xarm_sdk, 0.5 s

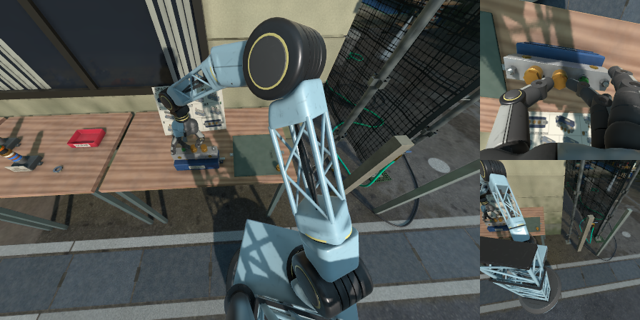R 482 588 986, -1 0 -100, -38 92 0, 21, tips 0 -24 176, 30 96 175, 0 21 178, -30 100 175. Base. Camera 10 220 1626, 56 13 -82, 23 -97 0
arm.set_servo_cartesian([481.5, 588.1, 985.7, 180.0, -0.5, -157.6])
arm.set_gripper_position(117)
arm.move_thumb(0.0, -23.6, 175.6)
arm.move_index(30.3, 95.9, 175.4)
arm.move_middle(0.0, 20.6, 177.8)
arm.move_ring(-30.3, 99.5, 174.8)
base.move(0.0, 0.0, 0.0)

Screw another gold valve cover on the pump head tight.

arm.set_servo_cartesian([482.0, 588.1, 985.1, 180.6, -0.2, -213.2])
arm.set_gripper_position(33)
arm.move_thumb(0.0, -7.9, 169.8)
arm.move_index(30.3, 95.0, 175.5)
arm.move_middle(0.0, -2.4, 168.7)
arm.move_ring(-30.3, 99.0, 175.2)
